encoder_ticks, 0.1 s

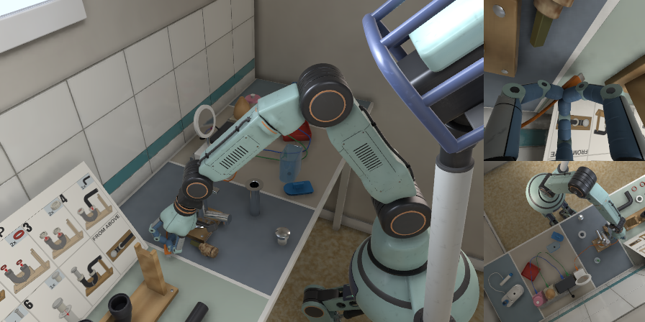R joints -10 18 105 -3 20 -55, 553 104 40, 42 9 -90, 32 92 24, 1, tips 0 -10 132, 5 3 129, -9 5 133. Torso joints 147. Base. Camera 198 724 855, 17 -77 -62, -98 -19 -3
1931,2254,3242,2009,2277,1417,1,0,-10,132,5,3,129,-9,5,133,147,0,0,2048

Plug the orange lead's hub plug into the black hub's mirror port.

1931,2253,3241,2009,2278,1417,0,0,-5,129,1,1,127,-2,1,127,147,0,0,2048
